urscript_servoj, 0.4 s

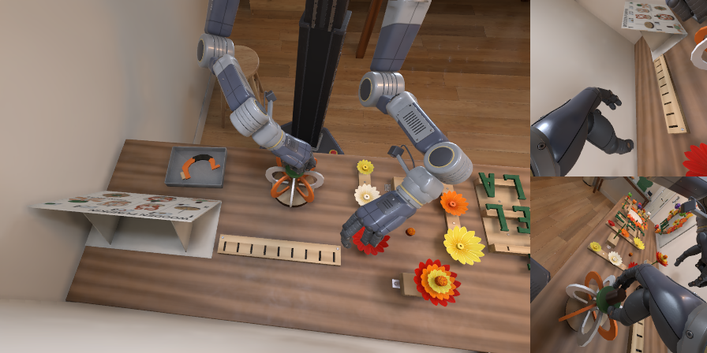R joints 4 39 -48 70 59 -78 -60, 449 71 182, 0 0 -100, -15 99 0, 35, tips 15 22 124, 24 72 125, 6 72 125, -10 40 66, -22 39 59. L joints 11 33 18 74 36 -79 -86, 614 285 242, 40 5 -92, -58 79 -21, 71, tips 15 -4 124, 24 -90 125, 6 -89 125, -10 -40 66, -21 -39 60. Torso joints 753. Base. Camera 834 150 908, -39 -18 -90, -35 94 -4
servoj([0.0729, 0.6831, -0.8319, 1.2225, 1.0365, -1.3577, -1.0398]) # right
rq_move(163) # right
set_thumb([0.015, 0.022, 0.124]) # right
set_index([0.024, 0.072, 0.125]) # right
set_middle([0.006, 0.072, 0.125]) # right
set_ring([-0.010, 0.040, 0.066]) # right
set_little([-0.022, 0.039, 0.059]) # right
servoj([0.1920, 0.5825, 0.3138, 1.2946, 0.6224, -1.3781, -1.4955]) # left
rq_move(67) # left
set_thumb([0.015, -0.004, 0.124]) # left
set_index([0.024, -0.090, 0.125]) # left
set_middle([0.006, -0.089, 0.125]) # left
set_ring([-0.010, -0.040, 0.066]) # left
set_little([-0.021, -0.039, 0.060]) # left
set_torso([0.753])
set_base([0.000, 0.000, 0.0000])

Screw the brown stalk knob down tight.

servoj([0.0132, 0.7757, -0.8279, 1.0824, 1.1582, -1.4484, -1.2742]) # right
rq_move(162) # right
set_ring([-0.010, 0.041, 0.065]) # right
set_little([-0.021, 0.040, 0.060]) # right
servoj([0.1918, 0.5810, 0.3140, 1.2973, 0.6229, -1.3794, -1.4950]) # left
rq_move(68) # left
set_base([0.000, 0.000, -0.0001])
